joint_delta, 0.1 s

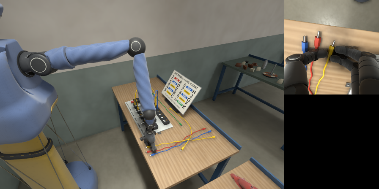R joints -13 101 -102 97 24 3 67, -102 -869 852, -1 0 -100, 93 38 -1, 12, tips 0 -22 158, 15 18 159, -15 7 160. Torso joints 924. Base. Camera -796 -772 1847, 82 -6 -57, -8 -100 -2

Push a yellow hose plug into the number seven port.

R500498499498502502501499t500502500i500501500m500501500 B500500500
